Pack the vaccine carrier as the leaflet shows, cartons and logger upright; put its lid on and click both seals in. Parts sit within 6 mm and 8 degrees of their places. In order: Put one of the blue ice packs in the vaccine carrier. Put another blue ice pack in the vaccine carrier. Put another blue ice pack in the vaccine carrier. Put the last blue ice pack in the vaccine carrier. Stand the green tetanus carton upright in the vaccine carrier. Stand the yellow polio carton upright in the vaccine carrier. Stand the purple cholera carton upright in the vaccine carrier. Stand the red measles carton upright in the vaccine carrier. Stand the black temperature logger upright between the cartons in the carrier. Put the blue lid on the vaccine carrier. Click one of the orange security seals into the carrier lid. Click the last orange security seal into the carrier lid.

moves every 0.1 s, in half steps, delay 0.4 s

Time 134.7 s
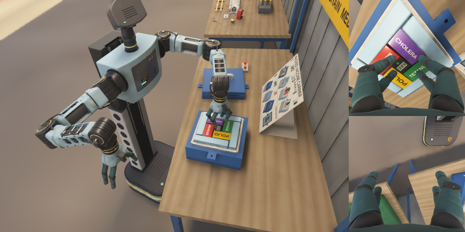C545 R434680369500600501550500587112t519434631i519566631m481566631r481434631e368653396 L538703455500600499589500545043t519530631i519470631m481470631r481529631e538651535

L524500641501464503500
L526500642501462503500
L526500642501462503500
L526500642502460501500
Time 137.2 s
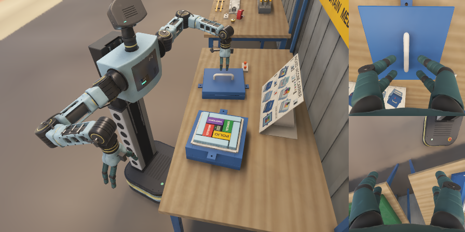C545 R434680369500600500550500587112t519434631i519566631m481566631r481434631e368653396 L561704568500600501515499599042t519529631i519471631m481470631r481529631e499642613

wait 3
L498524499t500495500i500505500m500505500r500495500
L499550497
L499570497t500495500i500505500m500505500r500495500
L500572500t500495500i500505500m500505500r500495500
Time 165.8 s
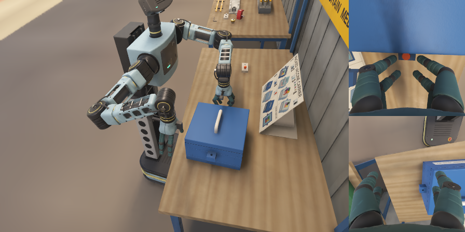C545 R482680400500600500536500593112t519434631i519566631m481566631r481434631e413653417 L550711488503600499405504530045t519530630i519469631m481474631r481526631e555657565

L552492632502454501500
L552496632502448501500
L552500632502444501500
L552500634502442501500
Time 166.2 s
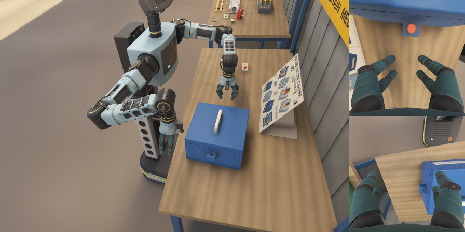C545 R482680400500600500536500593112t519434631i519566631m481566631r481434631e413653417 L556707502500600499402500521044t519530631i519470631m481470631r481530631e558656576

L552500634502438501500
L552500634502436501500
L552500634502434501500
L554500632500432500500
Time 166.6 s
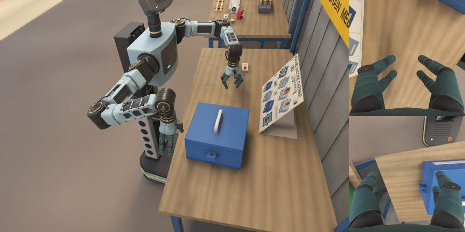C545 R482680400500600500536500593112t519434631i519566631m481566631r481434631e413653417 L566706524500600499400500491044t519530631i519470631m481470631r481530631e558655598

L552500632501432498500
L552500632503432499500
L552500632503432499500
L552500632502434501500
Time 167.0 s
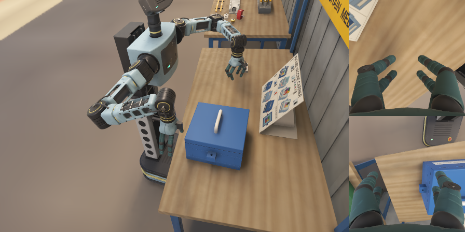C545 R482680400500600500536500593112t519434631i519566631m481566631r481434631e413653417 L575706546499600499411499454044t519530631i519470631m481470631r481530631e551654617

L552500632502436501500
L553502630502438501500
L551508629501440498500
L552518627501444498500
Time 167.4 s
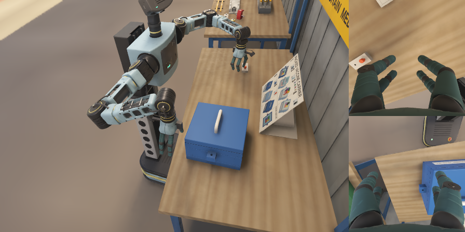C545 R482680401500600500536500593112t519434631i519566631m481566631r481434631e413653417 L585706569500600499437500422044t519530631i519470631m481470631r481530631e542652631

L547534622501450498500
L543548610503456499500
L530558580503464499500
L518558546503474499500
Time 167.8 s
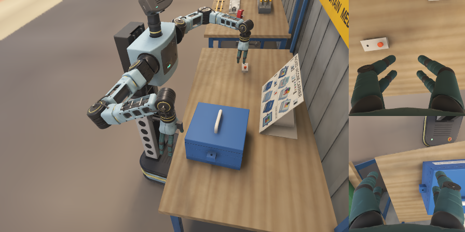C545 R482680401500600500536500593112t519434631i519566631m481566631r481434631e413653417 L594707591499600499470499405044t519530631i519470631m481470631r481530631e535649638

L507542522
hold
hold
L498500499
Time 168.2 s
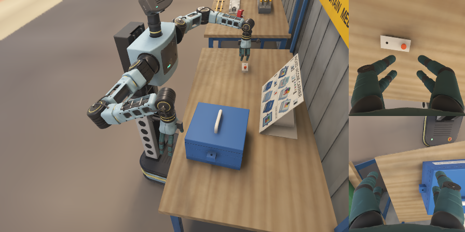C545 R482680401500600500536500593112t519434631i519566631m481566631r481434631e413653417 L601716609499600499495499400044t519530631i519470631m481470631r481530631e532650640

hold
hold
hold
hold
hold
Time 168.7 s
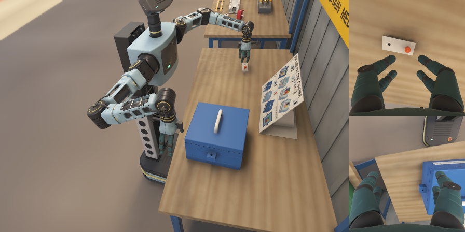C545 R482680401500600500536500593112t519434631i519566631m481566631r481434631e413653417 L602720610500600500499500400044t519530631i519470631m481470631r481530631e533651640

L497498497
hold
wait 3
L498526499t500495500i500505500m500505500r500495500
L498552499
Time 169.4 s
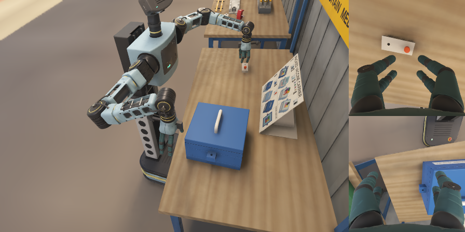C545 R482680401500600500536500593112t519434631i519566631m481566631r481434631e413653417 L602720610500600500499500400044t519530631i519470631m481470631r481530631e533651640

L500570500
L498570499t500496500i500505500m500505500r500495500
L497556501t500496500i500505500m500505500r500495500
L498538499t500496500m500505500r500495500
L497520501t500496500i500504500m500505500r500495500
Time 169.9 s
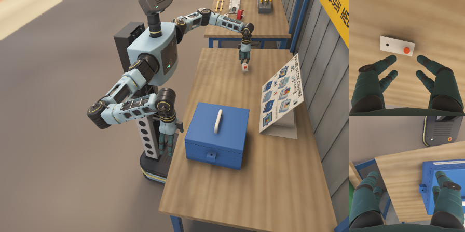C545 R482680401500600500536500593112t519434631i519566631m481566631r481434631e413653417 L602725610500600500499500400036t519526631i519473631m481474631r481526631e534653639

Lt500496500i500504500m500505500r500495500
Lt500496500i500504500m500505500r500495500
Lt500496500i500504500m500505500r500495500
Lt500496500i500504500m500505500r500495500
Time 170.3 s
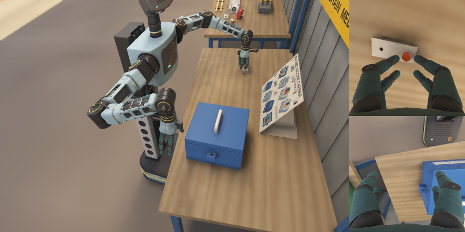C545 R482680401500600500536500593112t519434631i519566631m481566631r481434631e413653417 L602734610500600500499500400027t519521631i519478631m481479631r481521631e535656637

Lt500496500i500504500m500505500r500496500
Lt500496500i500504500m500505500r500495500
Lt500501500i500499500m500505500r500495500
Lm500505500
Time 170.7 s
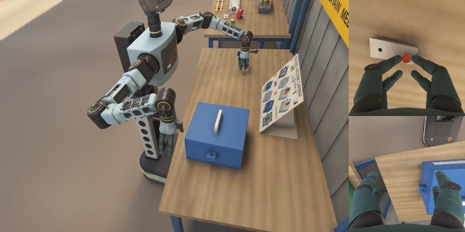C545 R482680401500600500536500593112t519434631i519566631m481566631r481434631e413653417 L602735610500600500499500400017t519516631i519483631m481484631r481516631e535656637

Lm500505500r500495500
Lm500505500r500495500
hold
Lt500487495i500520492m500518491r500483491
